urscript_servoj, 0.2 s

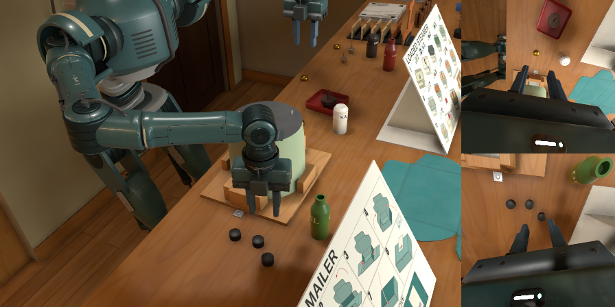R joints 85 40 -91 73 -92 85 -75, 559 -267 122, 0 1 -100, 95 32 0, 38. L joints 113 58 -103 109 -76 93 -41, 426 267 255, 0 1 -100, 100 -1 0, 38. Torso joints 395. Base. Camera 882 -836 761, -45 66 -60, 86 50 -10
servoj([1.4842, 0.7043, -1.5813, 1.2783, -1.6069, 1.4884, -1.3159]) # right
rq_move(166) # right
servoj([1.9752, 1.0102, -1.7982, 1.8952, -1.3337, 1.6230, -0.7116]) # left
rq_move(166) # left
set_torso([0.395])
set_base([0.000, 0.000, 0.0000])

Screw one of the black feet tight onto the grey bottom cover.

servoj([1.4023, 0.6781, -1.6290, 1.1523, -1.6255, 1.3661, -1.4777]) # right
servoj([1.9738, 1.0110, -1.7991, 1.8964, -1.3353, 1.6214, -0.7115]) # left
set_torso([0.396])
